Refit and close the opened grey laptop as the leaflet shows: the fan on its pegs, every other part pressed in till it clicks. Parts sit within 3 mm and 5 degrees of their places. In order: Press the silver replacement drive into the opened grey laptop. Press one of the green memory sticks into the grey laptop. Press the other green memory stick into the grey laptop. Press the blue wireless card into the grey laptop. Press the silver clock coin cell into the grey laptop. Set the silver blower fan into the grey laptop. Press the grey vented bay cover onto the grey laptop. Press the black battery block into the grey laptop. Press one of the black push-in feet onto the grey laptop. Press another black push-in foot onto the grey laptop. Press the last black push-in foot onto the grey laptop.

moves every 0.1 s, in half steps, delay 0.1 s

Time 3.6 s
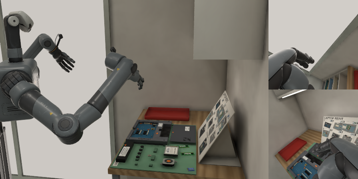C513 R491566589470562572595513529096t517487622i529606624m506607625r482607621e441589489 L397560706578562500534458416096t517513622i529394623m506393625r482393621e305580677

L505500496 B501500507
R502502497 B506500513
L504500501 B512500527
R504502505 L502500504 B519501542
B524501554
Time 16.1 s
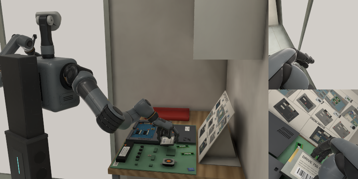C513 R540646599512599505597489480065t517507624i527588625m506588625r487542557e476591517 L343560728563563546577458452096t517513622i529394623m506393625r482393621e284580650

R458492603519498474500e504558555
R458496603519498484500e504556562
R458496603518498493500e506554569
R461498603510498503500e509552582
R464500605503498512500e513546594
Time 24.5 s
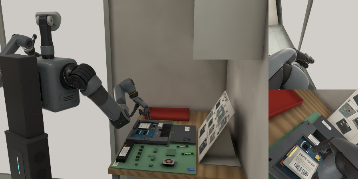C513 R509641673482598497598517486071t517487622i529605623m506544575r487540567e481614591 L343560728563562546577458452096t517513622i529394623m506393625r482393621e284580650

R567522440492472524500e514498461
R572522429494468525500e517496453
R575520419498466526500e518496449
R577518410503462527500e516494442
R573528398505458526500e513494435
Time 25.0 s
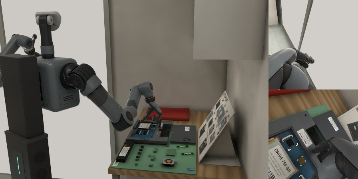C513 R526646656464592484592538511070t517487622i529604624m506544575r487540567e485614580 L343560728563562546577458452096t517513622i529394623m506393625r482393621e284580650

R574530390509456524500e511492428 L507500500
R569516390516454519500e510488426
R558518381518452516500
R551520381522452511500
R549504390526452505500e500474423
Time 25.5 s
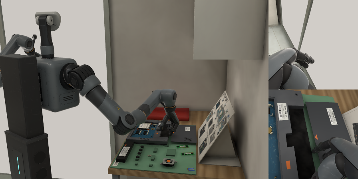C513 R543650630456587477573549547070t517487622i529604624m506544575r487540567e488611560 L343560728563562546577458452096t517513622i529394623m506393625r482393621e284580650

R543498395527452497500i500501500e500470423 L498498499
R546490390526458489500e497466423
R544486386524466485500i498484507e491464424 L505496494
R537482406526468482500i499492503e488466432 L510496493
R534474431524470478500i500498501e492466444 L503500500
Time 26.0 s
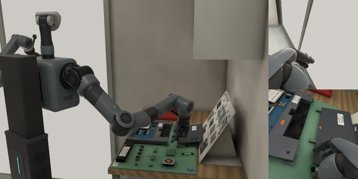C513 R555649600469594483541529586071t517487622i529606623m506544575r487540567e487603540 L343560728563562546577458452096t517513622i529394623m506393625r482393621e284579650

R529466454522472477500i500501500e496468455 L494504505
R526464465519474477500e497468463 L492502504
R524468468515478479500e497472470 L496500499
R521474471511484481500e498476476
R517480477508488486500e496482482
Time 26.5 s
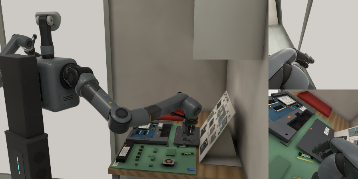C513 R564641586492600497520505598070t517487622i529605624m506544575r487540567e485595528 L343560728563562546577458452096t517513622i529394623m506393625r482393621e284580650

R509486484504494491500e497488488 L502500501
R505492494504498495500e499494494
hold
hold
R500500500
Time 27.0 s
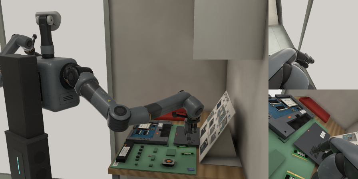C513 R567638583500600502515498599070t517487622i529605624m506544575r487540567e484592525 L343560728563562546577458452096t517513622i529394623m506393625r482393621e284580650

hold
R498510499t500508502i499496501 L502500501
R498536499t500513502i499490501
R500560497t500514502i499489501
R501570498i499489497
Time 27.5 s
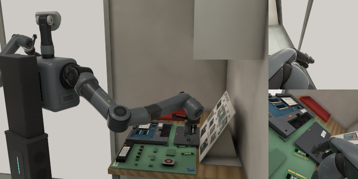C513 R567641583500600502515499599062t517493623i528599625m506544575r487540567e484593526 L343560728563562546577458452096t517513622i529394623m506393625r482393621e284579650

R500560500498498499500i499489492 L500500500
R499532502i499488487
Rt500487498i499489487
Ri499490492
Rt500502500i500501503 L498500499
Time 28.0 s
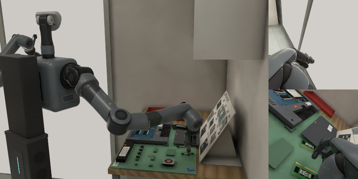C513 R567653583500600501514499599044t517501624i527579612m506544575r487540567e484597528 L343560728563563546577458452096t517513622i529394623m506393625r482393621e284579650

Rt500501500i500502502
Rt500506500i500499498
Rt500507497i500498495
Rt500510493i500498497
Rt500510488i500496499
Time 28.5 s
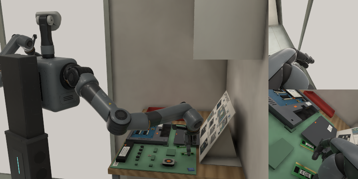C513 R567653583500600501514499599042t517501624i527575610m506544575r487540567e484597528 L343560728563563546577458452096t517513622i529394623m506393625r482393621e284580650

Rt500512486
Rt500511490
Rt500503500
Rt500503502i499495499m500500498r500500498
Rt500504498i500500501m500500499r500500501
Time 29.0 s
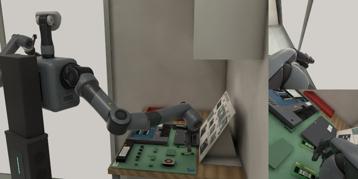C513 R567653583500600501514499599024t517517609i526571609m506544575r487540567e484597528 L343560728563563546577458452096t517513622i529394623m506393625r482393621e284580650

Rt501503496i500500499r500500499
R500504500t501505496i500498499m500500497r500500497
R502518501500502500500t500501499i500501500m500500501r500500501
R503532502i500502501r500500502
R502532504
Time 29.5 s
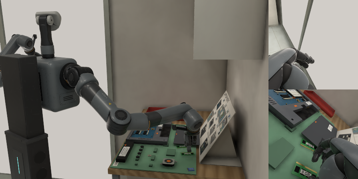C513 R567655583500600501515499599018t518522607i526569608m506544573r487540564e484597529 L343560728563562546577458452096t517513622i529394623m506393625r482393621e284580650

R500526503
R498518499
R498512499
R500508500
hold
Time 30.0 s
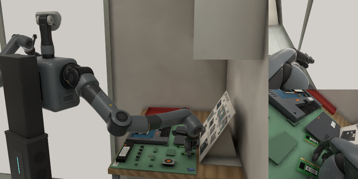C513 R567661583500600501515499599020t517521607i526571609m506544575r487540567e484599531 L343560728563562546577458452096t517513622i529394623m506393625r482393621e284580650

R500502500
R500502500t500501500i500499500
Rt500504500i500496500
hold
Rt500504500i500496500
Ri500496500
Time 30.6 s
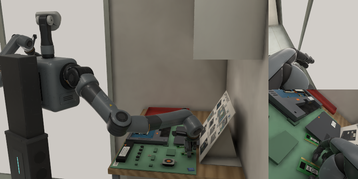C513 R567661583501600501515499599015t517524607i526569608m506544575r487540567e484599531 L343560728563562546577458452096t517513622i529394623m506393625r482393621e284580650

Ri500496500
Rt500498500i500499500
Rt500501499i500498499m500500498r500500498
Ri500498499m500500497r500500497
Rt501504499i500497499m500500497
Rm500500497r500500497
Rt500503500i500496499m500500497r500500497
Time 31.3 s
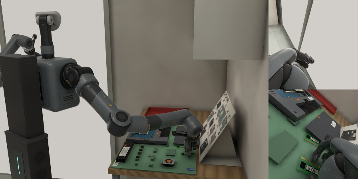C513 R567661583501600501515499599013t517526607i526566608m506544572r487540564e484599531 L343560728563562546577458452096t517513622i529394623m506393625r482393621e284580650

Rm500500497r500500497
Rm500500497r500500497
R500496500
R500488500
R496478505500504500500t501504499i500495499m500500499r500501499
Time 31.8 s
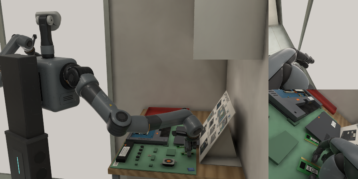C513 R567661583500600501515499599013t517526608i526566609m506544568r487540560e484599531 L343560728563562546577458452096t517513622i529394623m506393625r482393621e284580650

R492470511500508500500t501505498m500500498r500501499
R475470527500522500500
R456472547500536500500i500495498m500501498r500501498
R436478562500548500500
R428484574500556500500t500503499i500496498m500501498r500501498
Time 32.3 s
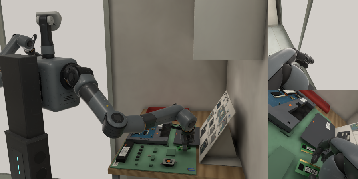C513 R562654589500600500530500595009t518528607i525563608m506544565r487542558e478599525 L343560728563563546577458452096t517513622i529394623m506393625r482393621e284580650

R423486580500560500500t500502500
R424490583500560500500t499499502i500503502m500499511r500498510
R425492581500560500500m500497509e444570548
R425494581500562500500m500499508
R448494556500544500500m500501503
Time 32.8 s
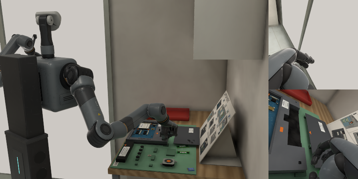C513 R542651610500600500575500566006t517530607i525562609m506543572r487540564e462611528 L343560728563563546577458452096t517513622i529394623m506393625r482393621e284580650

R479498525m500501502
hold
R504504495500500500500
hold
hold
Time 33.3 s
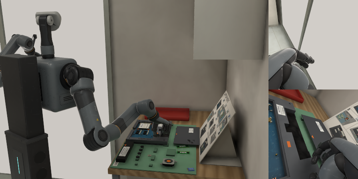C513 R535650617500600501586500551008t517529608i525563609m506544575r487540567e458618535 L343560728563563546577458452096t517513622i529394623m506393625r482393621e284580650

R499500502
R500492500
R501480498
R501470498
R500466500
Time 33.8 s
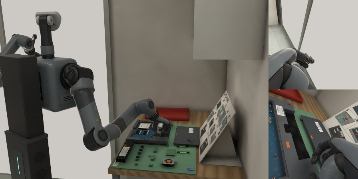C513 R535649617500600501586500551008t517529608i525563609m506544575r487540567e458618535 L343560728563562546577458452096t517513622i529394623m506393625r482393621e284580650

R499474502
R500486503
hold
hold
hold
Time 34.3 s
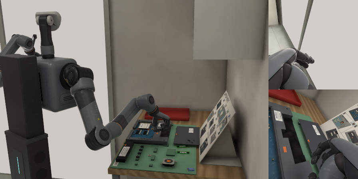C513 R535643617500600501586499551008t517529608i525563609m506544575r487540567e460617535 L343560728563562546577458452096t517513622i529394623m506393625r482393621e284580650

hold
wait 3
R502482497500498500500t500494500i500505500
R510466487501492498500t500492500i501508500
R532466464502474494500
R552478439503458490500
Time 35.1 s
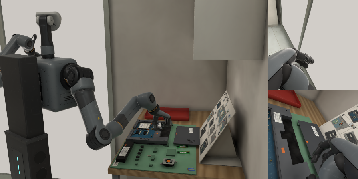C513 R536640616501600501585499553014t517525608i526568609m506544575r487540567e461616534 L343560728563563546577458452096t517513622i529394623m506393625r482393621e284580650

R567492423500450490500
R572506419498446493500
R573524422497446500500
R571536428497450508500
R556548444498460509500
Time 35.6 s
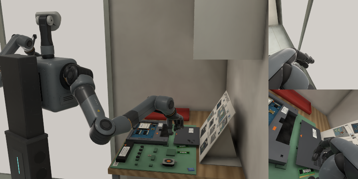C513 R551638599507600502557495582019t517522608i526571609m506544575r487540567e469602521 L343560728563562546577458452096t517513622i529394623m506393625r482393621e284580650

R539554461500470507500
R519550477499484504500
R507538490499494502500
R500522497
hold
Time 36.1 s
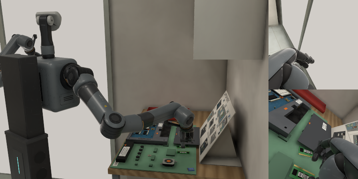C513 R562651588500600501533499594019t517522608i526571609m506544575r487540567e477599524 L343560728563562546577458452096t517513622i529394623m506393625r482393621e284580650

hold
hold
R501518498
R503532500
R502534501
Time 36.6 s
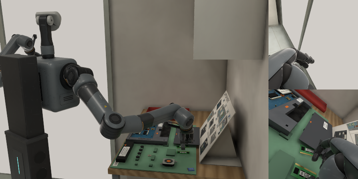C513 R562654587500600501532499595019t517522608i526571609m506544575r487540567e477600525 L343560728563562546577458452096t517513622i529394623m506393625r482393621e284580650

R502528501
R499520502
R498514499
R500508500
R500506500
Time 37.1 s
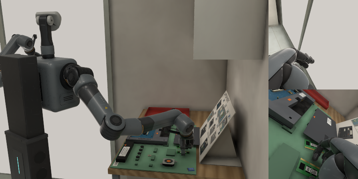C513 R563661587500600501532499595019t517522608i526571609m506544575r487540567e477602527 L343560728563563546577458452096t517513622i529394623m506393625r482393621e284580650

hold
Rt500499500
Rt501503500i500497500
Rt500505500i499495500
hold
Ri500495500
Ri500496500
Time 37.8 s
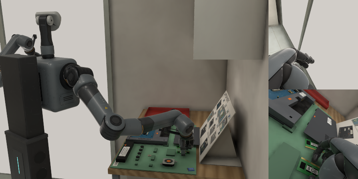C513 R563661587500600501532499595015t517525608i526567609m506544575r487540567e477602527 L343560728563562546577458452096t517513622i529394623m506393625r482393621e284580650

Rt500498500i500499500
Rt501501499i500498499m500500498r500500498
Ri500498499m500500497r500500497
Rt501504499i500496499m500500497
Rm500500497r500500497
Rm500500497r500500497
Rm500500497r500500497
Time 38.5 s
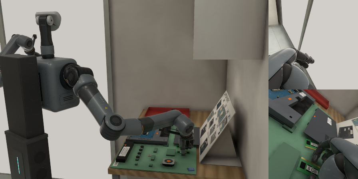C513 R563661587500600501532499595013t517525607i526566609m506544572r487540564e477602527 L343560728563562546577458452096t517513622i529394623m506393625r482393621e284580650

Rm500500497r500500497
R500502500
R500496500
R500488500t500502499m500500499r500501499
R495478504500504500500
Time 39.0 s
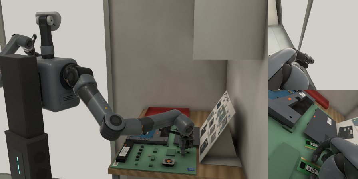C513 R563661587500600501532499595013t517526607i526566609m506544568r487540560e477602527 L343560728563562546577458452096t517513622i529394623m506393625r482393621e284580650

R489470512500510500500t500504499i500494498m500501498r500501499
R474470528498522499500
R456474547500532500500m500501498r500501498
R439478562500544500500e450532498
R432482572500552500500e445548514
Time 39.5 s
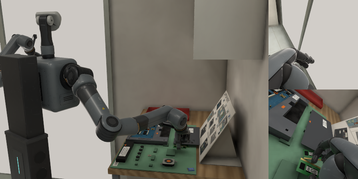C513 R557655593500600500546500589013t517526608i526565609m506545565r487542558e472602523 L343560728563563546577458452096t517513622i529394623m506393625r482393621e284580650

R427486578500554500500e446556532
R429490579500556500500
R429492579500556500500
R427494578500556500500
R427496578500556500500
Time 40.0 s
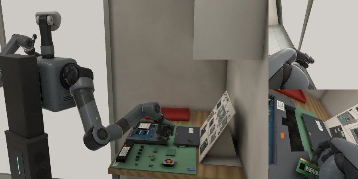C513 R538651613500600501583500556013t517526608i526565609m506545565r486542557e458617533 L343560728563563546577458452096t517513622i529394623m506393625r482393621e284580650

R427498578498556499500
R427500578497556500500
R427502578499554502500e480528597
R427504578499554502500e504514585
R430506575499552502500e525506578
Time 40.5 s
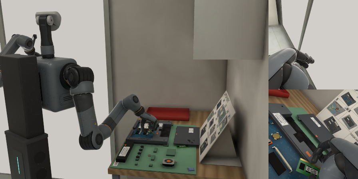C513 R518650634500600502600500507013t517526608i526565609m506545565r486542557e449628557 L343560728563563546577458452096t517513622i529394623m506393625r482393621e284580650

R440508565497546500500e514502575
R452510552497538500500e495502571
R464510538499526502500
R477512525499516502500
R489508512499508502500
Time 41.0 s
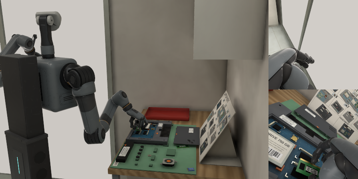C513 R504652650501600501595500469013t517526608i526565609m506545565r486542557e450629575 L343560728563563546577458452096t517513622i529394623m506393625r482393621e284580650

hold
hold
hold
R501502498505502504500
R501506498508502509500
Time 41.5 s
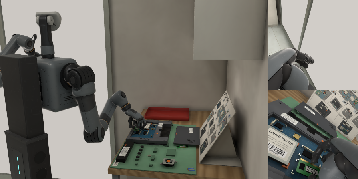C513 R502653651500600501594500465013t517526608i526565609m506545565r486542557e449629578 L343560728563563546577458452096t517513622i529394623m506393625r482393621e284580650

R504508498508502509500
R504508498507502508500
R503508500
R500510500
R497510500
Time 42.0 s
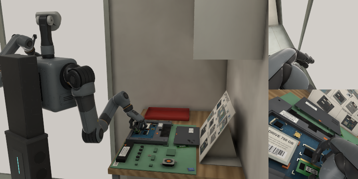C513 R503655651494600507593508464013t517526608i526565609m506545565r486542557e447629577 L343560728563562546577458452096t517513622i529394623m506393625r482393621e284580650

R500508500
R500506500
Rt501503499i500496498m500500499
R500504500t500501500i500499500
Rt500499500i500501500m500500501
Ri500502500m500500501
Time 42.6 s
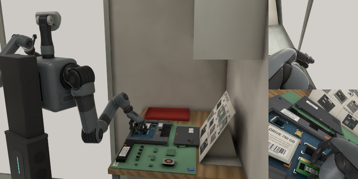C513 R503657651494600507593508464013t517525608i526565609m506545564r486542557e447629577 L343560728563562546577458452096t517513622i529394623m506393625r482393621e284580650

Rt500497500i500503500
hold
hold
hold
R498500499t500497501
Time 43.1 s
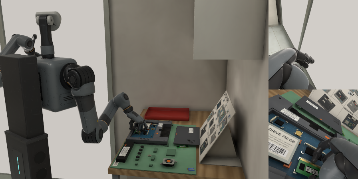C513 R503657651494600507593508464016t517524607i526568609m506545565r486542557e447629577 L343560728563562546577458452096t517513622i529394623m506393625r482393621e284580650

hold
R500498500
R500492500t500498501
R497486500502500501500
R485486504502500511500t500501500i500501500m500499504r500499504
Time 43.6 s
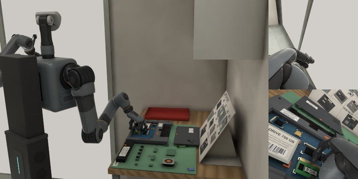C513 R503656651494600507593508464019t517522608i526568609m506545565r486542557e447629577 L343560728563562546577458452096t517513622i529394623m506393625r482393621e284580650

R471488506503500520500t500502500m500500505r500499505
R474498505503500520500t500502499m500500506r500499505
R483508503502500514500m500500505r500499505
R492514501m500499504r500499505
R497516500t500501500m500499503
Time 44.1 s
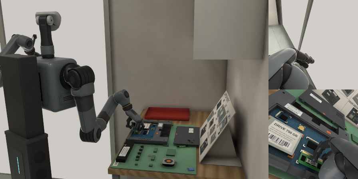C513 R497655652481598509591521464017t517523608i526569609m506545571r487541563e444629580 L343560728563562546577458452096t517513622i529394623m506393625r482393621e284580650

R500518500
R498522499i500500501
R497524500i500501502
R497526500i500502503
hold
